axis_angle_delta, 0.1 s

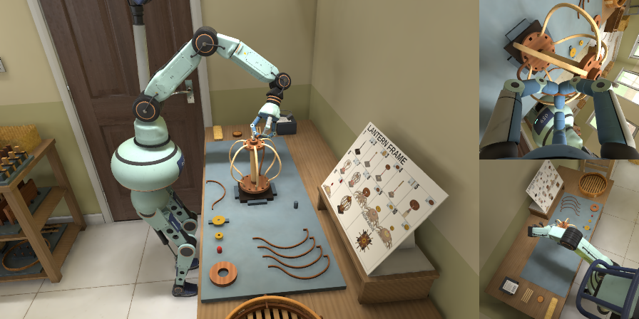R 458 -178 243, -40 -55 -73, -74 -28 61, 5, tips 0 -10 131, 7 3 131, -12 7 132. Base. Camera 305 -1334 851, 4 85 -52, 100 -8 -5

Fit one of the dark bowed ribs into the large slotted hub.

position: 0.0 0.0 -0.3; gripper: 0.0; thumb: 0.0 0.4 -0.3; index: -0.5 0.3 -0.1; middle: 1.3 -0.7 -1.1
